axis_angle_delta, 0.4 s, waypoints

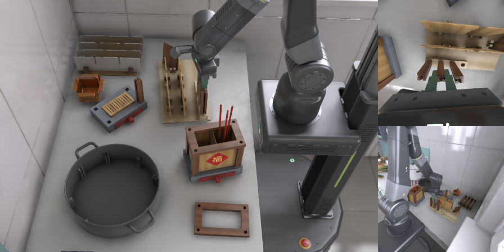R 357 -48 917, 0 0 -100, 28 -96 0, 18. Camera 393 872 1893, 0 -61 -79, -100 -2 1

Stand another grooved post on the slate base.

position: 1.9 0.6 9.6; rotation: 0.01 -0.09 1.00 1.5; gripper: 0.0
